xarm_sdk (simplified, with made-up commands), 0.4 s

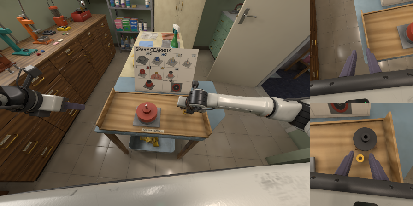R 483 -233 53, 43 -18 -89, -40 -92 0, 48. L 451 318 189, 49 -11 -87, -21 -98 0, 30. Base. Head -5 52. Camera 145 -7 573, 61 -6 -79, -9 -100 0
right.set_servo_cartesian([483.0, -233.4, 53.3, -179.8, -27.7, -23.8])
right.set_gripper_position(319)
left.set_servo_cartesian([450.7, 318.0, 189.4, 180.0, -29.9, -12.2])
left.set_gripper_position(198)
base.move(0.0, 0.0, 0.0)
head.move(-5.3, 52.2)

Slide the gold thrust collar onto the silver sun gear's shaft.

right.set_servo_cartesian([484.0, -233.0, 50.3, -180.0, -28.0, -23.7])
